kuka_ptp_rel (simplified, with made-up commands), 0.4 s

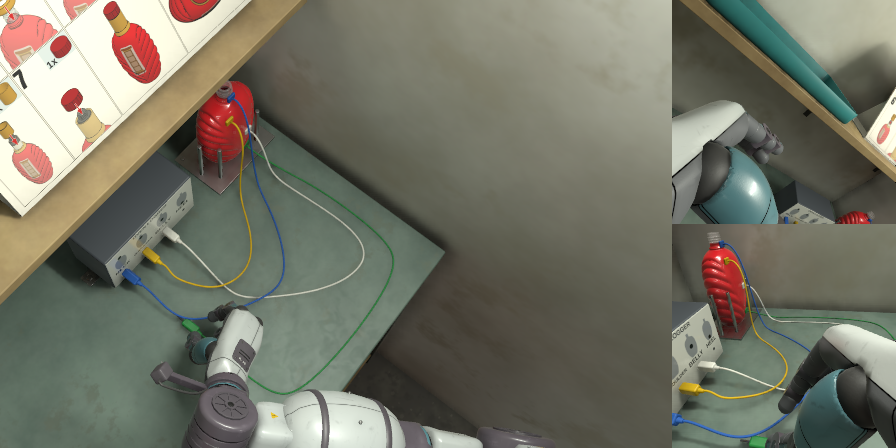R joints 10 13 -14 111 -36 -103 123, 568 -342 863, 53 -18 -83, -31 -95 0, 11, tips 21 36 153, 23 81 155, 8 54 93. L joints 27 30 -21 118 67 -52 63, 602 3 1156, -10 -96 -27, -99 7 11, 119, tips 21 13 152, 30 -130 154, 6 -130 154. Torso joints 568. Camera 385 -58 2073, 5 -40 -91, -92 -37 12

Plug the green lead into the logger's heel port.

R: PTP_REL {A1 -1.19, A2 -0.35, A3 -0.25, A4 -0.21, A5 -0.57, A6 0.85, A7 0.98}
R: GRIP(12.0)
L: PTP_REL {A1 -0.05, A2 0.04, A3 0.03, A4 0.05, A5 0.03, A6 0.02, A7 -0.01}
